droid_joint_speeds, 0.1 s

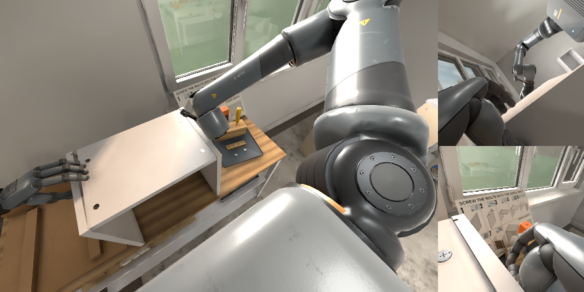R joints 104 75 -119 126 -136 66 -24, 519 -221 1047, 39 25 -88, 55 -84 0, 0, tips 16 40 107, 24 51 108, 6 44 69, -13 41 61. L joints 43 84 -77 95 6 70 53, 470 201 1104, 0 -76 -65, 0 65 -76, 60, tips 18 -7 123, 27 -83 124, 6 -83 125, -16 -84 121. Torso joints 768. Base. Head -33 54. Camera 111 -39 1519, 50 -32 -80, -54 -84 0

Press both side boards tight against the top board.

[-0.01, -0.06, 0.03, -0.01, 0.02, 0.04, 0.03, 1.00, 0.000, 0.000, 0.000, 0.000, 0.000, 0.000, 0.000, 0.000, 0.000, 0.000, 0.000, 0.000, -0.06, -0.05, 0.03, 0.00, 0.09, 0.02, -0.09, 0.53, -0.001, -0.012, 0.000, 0.000, 0.000, 0.000, 0.000, 0.000, 0.000, 0.000, 0.000, 0.000, 0.000, 0.000, 0.000, 0.00, 0.00, 0.00]
